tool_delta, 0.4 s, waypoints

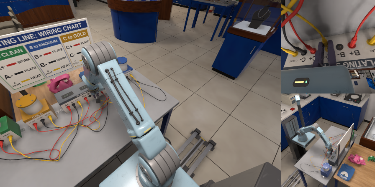R -319 654 598, -18 96 20, -76 -1 -65, 11. Base. Camera 713, 0 73 69, 100 0 0

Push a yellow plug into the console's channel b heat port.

R493500502500500500489 B500500500
